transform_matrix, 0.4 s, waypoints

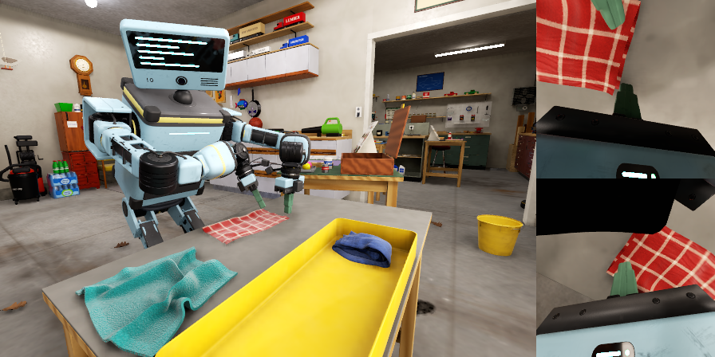R 434 123 37, 38 24 -90, 70 -71 10, 0. L 527 160 26, -8 -1 -100, -1 100 -1, 0. Base. Camera 1068 -535 302, -66 73 -18, 74 67 -2
right matrix: 0.612 0.696 0.375 0.434 0.663 -0.710 0.237 0.123 0.432 0.103 -0.896 0.037; gripper: 0.000
left matrix: -0.997 -0.006 -0.083 0.527 -0.005 1.000 -0.012 0.160 0.083 -0.012 -0.996 0.026; gripper: 0.000
base: 0.000 0.000 0.000

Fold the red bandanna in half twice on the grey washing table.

right matrix: 0.612 0.696 0.374 0.439 0.663 -0.710 0.238 0.135 0.431 0.103 -0.896 0.022
left matrix: -0.996 -0.007 -0.084 0.525 -0.006 1.000 -0.012 0.155 0.084 -0.012 -0.996 0.015
